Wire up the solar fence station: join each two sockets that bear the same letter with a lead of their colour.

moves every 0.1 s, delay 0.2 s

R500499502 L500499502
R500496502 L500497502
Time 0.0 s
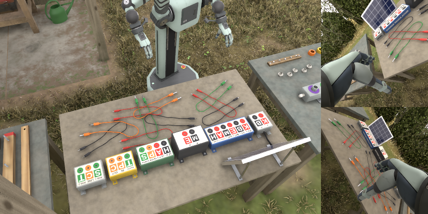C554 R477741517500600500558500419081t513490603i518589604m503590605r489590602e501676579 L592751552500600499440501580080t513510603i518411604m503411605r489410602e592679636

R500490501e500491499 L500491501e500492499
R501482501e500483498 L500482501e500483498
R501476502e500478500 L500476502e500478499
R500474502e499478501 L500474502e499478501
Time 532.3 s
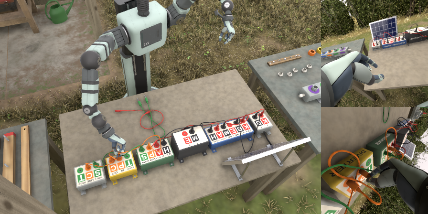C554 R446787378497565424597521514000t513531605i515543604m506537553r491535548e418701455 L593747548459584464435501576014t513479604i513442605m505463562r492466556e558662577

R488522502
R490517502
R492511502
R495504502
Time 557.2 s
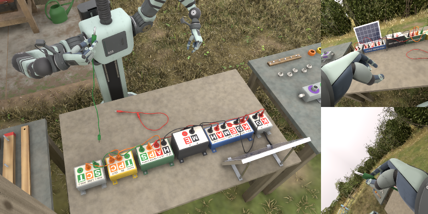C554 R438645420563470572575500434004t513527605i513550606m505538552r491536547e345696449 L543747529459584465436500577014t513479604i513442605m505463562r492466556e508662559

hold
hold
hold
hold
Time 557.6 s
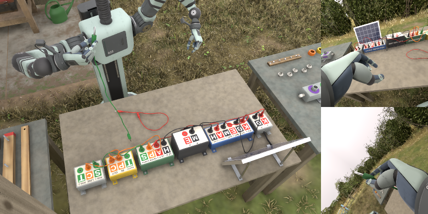C554 R438645420563470572575500434004t513527605i513550606m505538552r491536547e345696449 L543747529459584465436500577014t513479604i513442605m505463562r492466556e508662559

hold
hold
Rt502515496
hold
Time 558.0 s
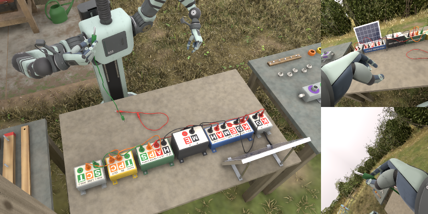C554 R438645420563470572575500434004t513527605i513550606m505538552r491536547e345696449 L543747529459584465436500577014t513479604i513442605m505463562r492466556e508662559

hold
hold
hold
hold
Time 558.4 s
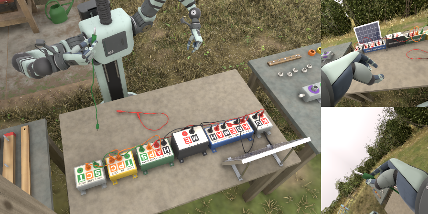C554 R438645420563470572575500434004t513527605i513550606m505538552r491536547e345696449 L543747529459584465436500577014t513479604i513442605m505463562r492466556e508662559

hold
hold
hold
hold
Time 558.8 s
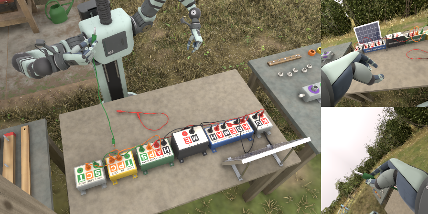C554 R438645420563470572575500434004t513527605i513550606m505538552r491536547e345696449 L543747529459584465436500577014t513479604i513442605m505463562r492466556e508662559

hold
hold
R489500508
R478501515
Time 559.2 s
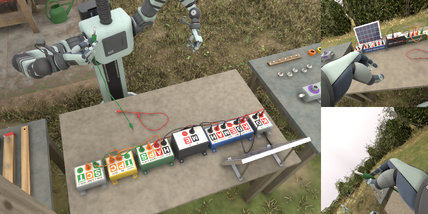C554 R438645420563470572575500434004t513527605i513550606m505538552r491536547e345696449 L543747529459584465436500577014t513479604i513442605m505463562r492466556e508662559

R466501523
R458502529
R456507530498499502500
R459514528495498504500t503517494i503484494
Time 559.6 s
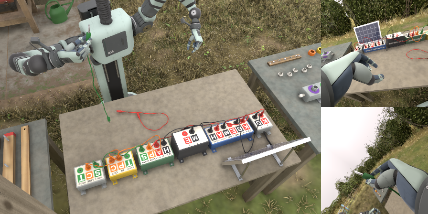C554 R427645427563470571575500434004t513527605i513550606m505538552r491536547e334703455 L543747529459584465436500577014t513479604i513442605m505463562r492466556e508662559

R467525522491496507500t503519493i504482493e484526509
R477534515488494510500t503522492i504479492e491521504
R487537508486493511500t502523491i501476489
R494537504485493510500t504525490i499473487
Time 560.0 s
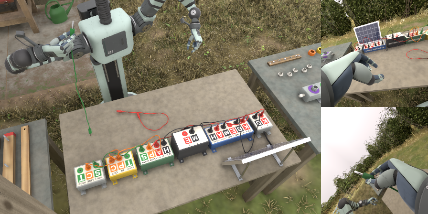C554 R411654438562481576578500437003t514528605i519550607m505538552r491536547e326714460 L542747529459584465436500577014t513479604i513442605m505463562r492466556e508662559

R498535500485493510500t506527488i504471486
R500534498485493510500i504472486
R501533496484493510500
R500532495484493509500
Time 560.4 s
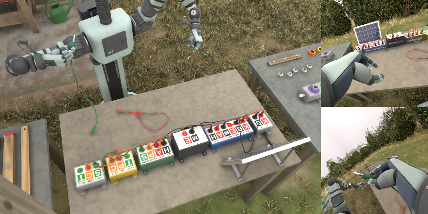C554 R409671439555507583584500445003t513528605i514550606m505538552r491536547e326713459 L543747529459584465436500577014t513479604i513442605m505463562r492466556e508662559

R499531494484492508500e513477494
R499531493484492508500e515474494
R500531492483493508500e516472496
R500529492483493507500t500527488e516471499
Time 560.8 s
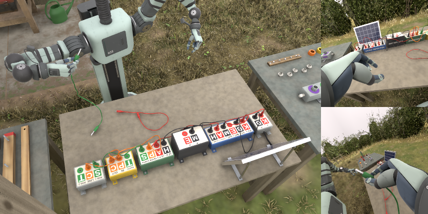C554 R408686436543532584589499455003t517528605i513550606m505538552r491536547e331704458 L543747529459584465436500577014t513479604i513442605m505463562r492466556e508662559

R499529492483493507500e516472501
R498529491483493506500t499524490i505475488
R498528491482492506500t498521492i504477490
R499528490482492506500t498514495i503485494
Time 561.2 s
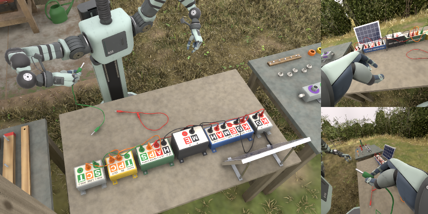C554 R408700432531556577593499464003t517528605i513550606m505538552r491536547e337693458 L543747529459584465436500577014t513479604i513442605m505463562r492466556e508662559

R499528490483493505500t498516494i503482493
R499528489483493504500t499514495i502485494
R498527488482493504500
R497526488482493503500t500516495i503484494
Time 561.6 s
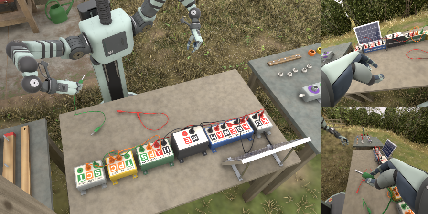C554 R407713426518576563597499474004t515527605i513550606m505538552r491536547e340687459 L543747529459584465436500577014t513479604i513442605m505463562r492466556e508662559

R497525488483493503500t500514496i503485495
R497525487483493503500
R497525486482494502500
R497525485482494501500
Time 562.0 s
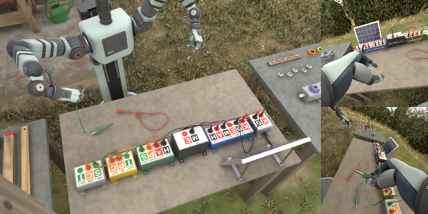C554 R406725420508590542599498485004t514527605i514550606m505538552r491536547e342686459 L543747529459584465436500577014t513479604i513442605m505463562r492466556e508662559

R496523484482493501500
R496523483482493501500
R496522482482493500500
R495521481482494499500
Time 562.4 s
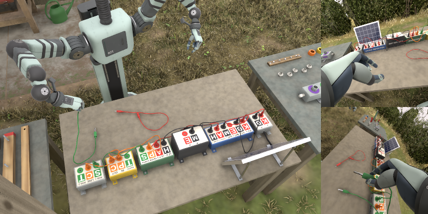C554 R404736411503598517600498495004t513527605i515550606m505538552r491536547e340688459 L543747529459584465436500577014t513479604i513442605m505463562r492466556e508662559

R494521480482494499500t502515495
R494520479483493499500e493514496
R494520478483493498500e494515495
R493519477482494498500e493515497
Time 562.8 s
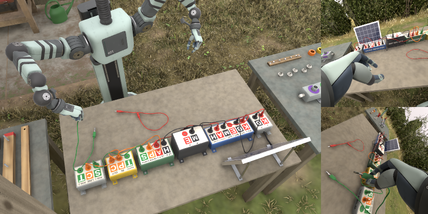C554 R402746402503600491600498505004t514527605i515550607m505538552r491536547e337693458 L543747529459584465436500577014t513479604i513442605m505463562r492466556e508662559

R493519476482494498500
R493519476482493497500
R493520475483493496500
R493521474483494496500
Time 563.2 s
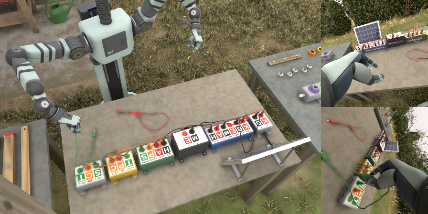C554 R400755390508594466599498516004t514527605i515550607m505538552r491536547e334699456 L543747529459584465436500577014t513479604i513442605m505463562r492466556e508662559

R494523473483494495500t503514495
R495526471483494495500
R498530470485494495500
R501533471488495496500t502517494i501482493
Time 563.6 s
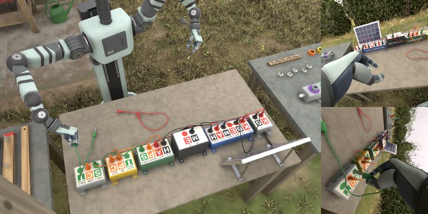C554 R397764377517581445597497526004t515527605i515550607m505538552r491536547e334707453 L543747529459584465436500577014t513479604i513442605m505463562r492466556e508662559

R504531477t502519493i502479491
R506526484498499499500t502522492i503477490
R505514493t502520493i504480492
Rt500514496i502485495
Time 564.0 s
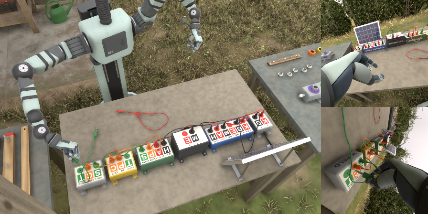C554 R398778365523572435595497531004t516527605i513550606m505538552r491536547e342714445 L543747529459584465436500577014t513479604i513442605m505463562r492466556e508662559

hold
R500498502
hold
hold
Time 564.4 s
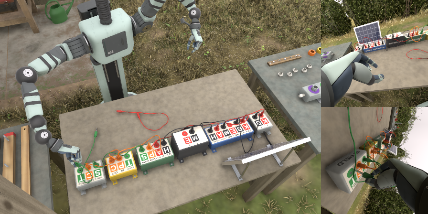C554 R398780364524572435595497532004t516527605i513550606m505538552r491536547e343715445 L542747529459584465436500577014t513479604i513442605m505463562r492466556e508662559

R500501500498500501500
R499503500496500503500
R498504500495500504500
R498503499495500504500
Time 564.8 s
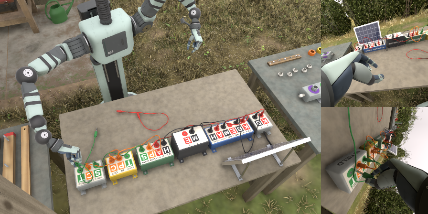C554 R398781363523571434595499531004t516527605i513550606m505538552r491536547e343714445 L543747529459584465436500577014t513479604i513442605m505463562r492466556e508662559

R499502500497500503500
hold
hold
Rt499514495
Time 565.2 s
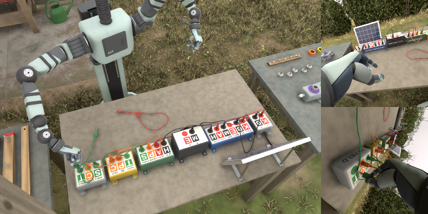C554 R398782362519569430595505531004t516527605i513550606m505538552r491536547e343714445 L543747529459584465436500577014t513479604i513442605m505463562r492466556e508662559

hold
hold
R500498501
hold
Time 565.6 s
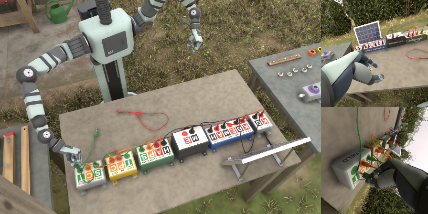C554 R398782362519569430595505531004t515527605i513550606m505538552r491536547e343714445 L543747529459584465436500577014t513479604i513442605m505463562r492466556e508662559

hold
hold
R500499502499500499500
R501499503499500498500
R500501502
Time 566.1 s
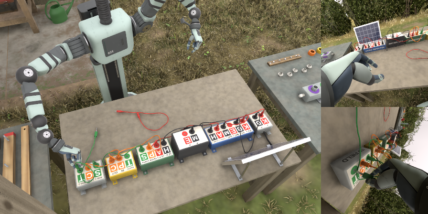C554 R398782362519569430595505531004t515527605i513550606m505538552r491536547e343714445 L543747529459584465436500577014t513479604i513442605m505463562r492466556e508662559

R500502501
R500504501
R501505502t499514496i503484494
R500503502
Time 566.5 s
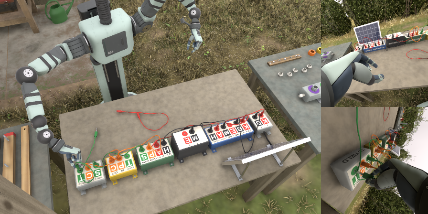C554 R398783363521568429595504531004t515527605i513550606m505538552r491536547e343715445 L543747529459584465436500577014t513479604i513442605m505463562r492466556e508662559

hold
R499499501
hold
hold
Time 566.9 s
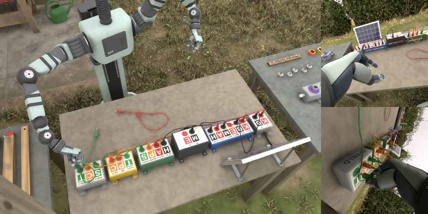C554 R398784363521568429595504531005t514526605i514549606m505538552r491536547e343715444 L543747529459584465436500577014t513479604i513442605m505463562r492466556e508662559

R499501501500500498500
R498503501500500496500
R497503502501500496500
R498502502501500496500
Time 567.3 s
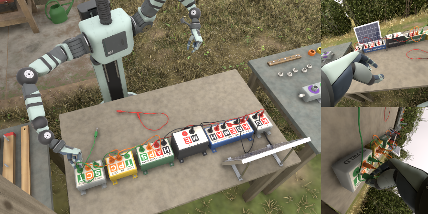C554 R398785363522567429595502531005t514526605i514549606m505538552r491536547e343717444 L543747529459584465436500577014t513479604i513442605m505463562r492466556e508662559

R499502501501500497500
R499502501501500497500t500517494i502484494
R499502501t502519493i503482493
R499503501501500498500t502522492i504479491
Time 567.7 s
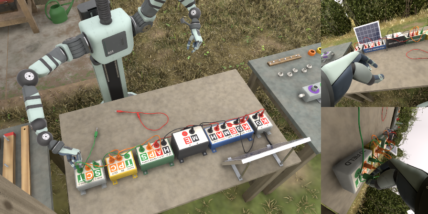C554 R397786363526567430595496531005t513526605i513549606m505538552r491536547e342719444 L543747529459584465436500577014t513479604i513442605m505463562r492466556e508662559

R499504501501500498500t503524491i504477490
R498506501501500498500t503525489i503474487
R499506501t505528488i505472486
R499507502
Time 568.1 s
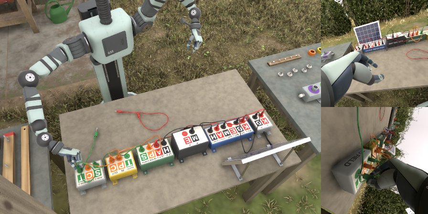C554 R397786363528566431595493532004t511527605i513549606m505538552r491536547e343721444 L543747529459584465436500577014t513479604i513442605m505463562r492466556e508662559

R500506501
R500505501
R499503501
R499500501
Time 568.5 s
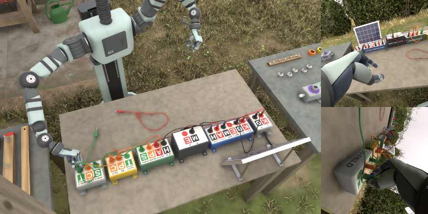C554 R397788363529566431595492532003t511528605i513549606m505538552r491536547e343722444 L543747529459584465436500577014t513479604i513442605m505463562r492466556e508662559

R499500501
R499500501
hold
Rt506527488
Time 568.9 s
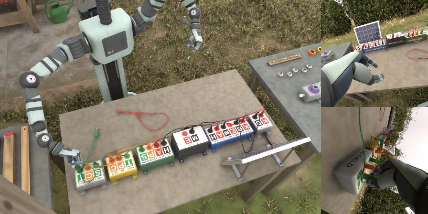C554 R397788363529567431595492532004t512528605i513549606m505538552r491536547e343722444 L543747529459584465436500577014t513479604i513442605m505463562r492466556e508662559

Rt505521492i504479491
Rt501507498i501492498
R500499501t499500500i501500500
Rt499499500i500501500
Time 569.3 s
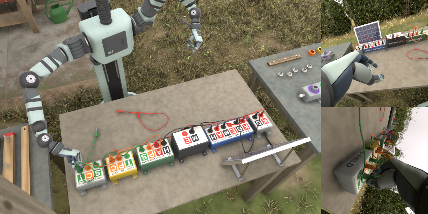C554 R397788363529567431595492532004t513527605i513550606m505538552r491536547e343722444 L543747529459584465436500577014t513479604i513442605m505463562r492466556e508662559

R500498501t500499500
R500496501498500505500i500500499
R501493501496500510500t500497499i500502499
R501492501495500513500t500495500i499506499m500499502r500499502
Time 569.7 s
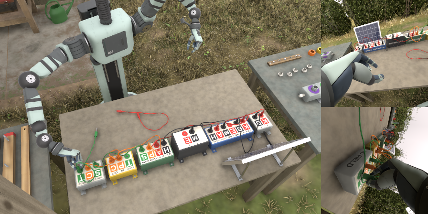C554 R397788363528567431595493531007t512525605i513552607m505538552r491536547e343720444 L543747529459584465436500577014t513479604i513442605m505463562r492466556e508662559

R500492501495500513500i499506499m500500504r500499504
R500492501496500513500t501498500i500503500m500499507r500499504
R500493500496501512500t501500500m500500504r500499505
R500495500497501508500i500499500r500499504
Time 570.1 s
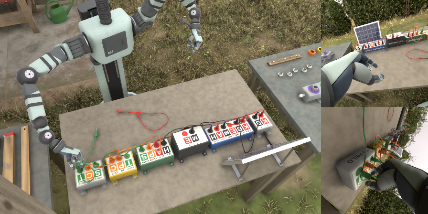C554 R397785363516566427594512531014t512521605i512557605m505537555r491535549e344712444 L543747529459584465436500577014t513479604i513442605m505463562r492466556e508662559

R500498501499500503500t500501500m500500502r500499504
hold
Ri500499500
Rt500503500i500498500m500500503
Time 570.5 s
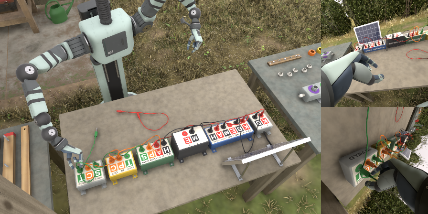C554 R397784362509565425593522530013t512522605i513557605m505537559r491534554e346709444 L543747529459584465436500577014t513479604i513442605m505463562r492466556e508662559

R501499501t500506500i500495500
R502499501i500494500
R502499501t500506500i500494500
Rt500506500i501494500
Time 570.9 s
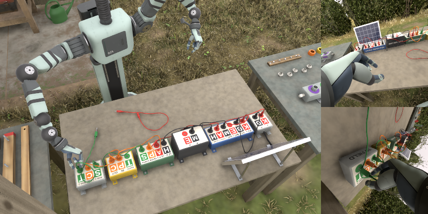C554 R397784362509565425593522530007t513526605i513554606m506537562r491534555e346709444 L543747529459584465436500577014t513479604i513442605m505463562r492466556e508662559

Rt500505500i501494500
Rt500506500i501494500
Rt500501499i501493499
Rt500508497i501491497m500500499
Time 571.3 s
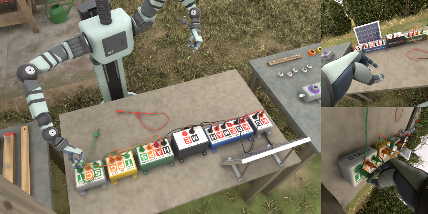C554 R398784362509565425593522530000t513531605i513548606m505537562r491534555e346709444 L543747529459584465436500577014t513479604i513442605m505463562r492466556e508662559

Rt501514495i502486495m500500497r500500498
R499500501t501517495i503484494
R498503502t501516495m500500497r500500497
R498507502t501516494i503484493m500500497
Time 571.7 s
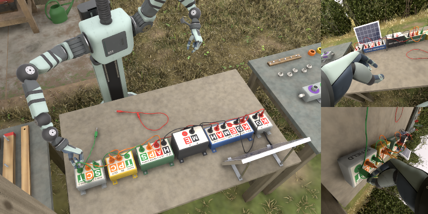C554 R398784362509565425593522530000t513533605i514546606m506537561r491534554e346709444 L543747529459584465436500577014t513479604i513442605m505463562r492466556e508662559

R497512502t501517493i502482492r500500498
R496515502t501519492i502481491m500500497r500500498
R495517502i504481492r500500498
R494519502m500500498r500501498
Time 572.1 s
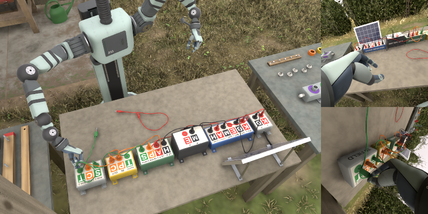C554 R398784362510564424593521530000t512534605i514545606m506537557r491534551e346710443 L543747529459584465436500577014t513479604i513442605m505463562r492466556e508662559

R493522502m500500498r500501498
R493520502
R492520504m500500498r500501498
R491523503
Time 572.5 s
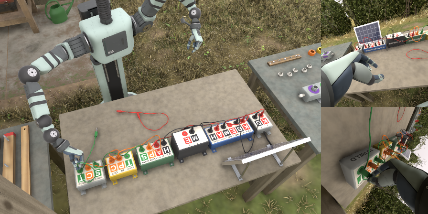C554 R398787362511563423593521530000t512534605i514544605m506537555r491535549e347712443 L543747529458584465436500577014t513479604i513442605m505463562r492466556e508662559

R490523503
R489522503
R491517503
R493510503e497502501
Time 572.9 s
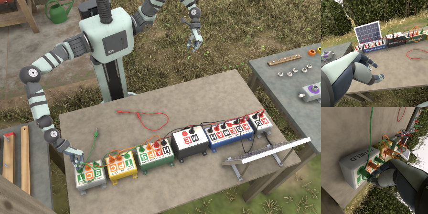C554 R398787362511562422593521530000t511533605i514543605m506537553r491535547e347713442 L543747530458584465436501577014t513479604i513442605m505463562r492466556e508662559

R495504504e497499501
R497499504
R497498504
R498499504
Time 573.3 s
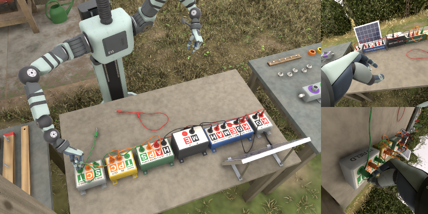C554 R398787362510564424593521530000t512533605i514544606m506537553r491535547e346712443 L543747529459584465436500577014t513479604i513442605m505463562r492466556e508662559

hold
hold
R499498502500500500500
hold
